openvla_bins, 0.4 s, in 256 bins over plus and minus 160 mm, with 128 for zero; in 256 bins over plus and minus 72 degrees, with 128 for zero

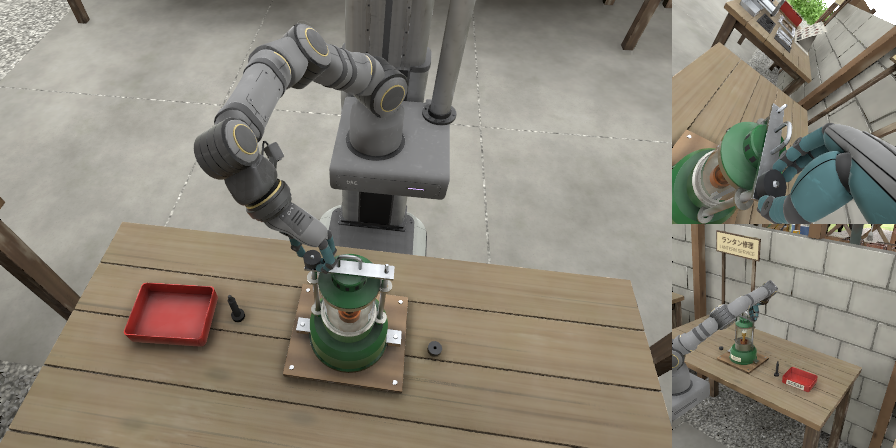R -37 51 684, 2 60 80, 87 39 -31, 25, tips 12 20 104, 17 58 106, 4 58 105. Base. Camera 868, -2 -60 -80

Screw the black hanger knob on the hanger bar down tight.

128 128 129 128 115 110 20 129 137 125 128 121 126 128 125 127 128 128 128
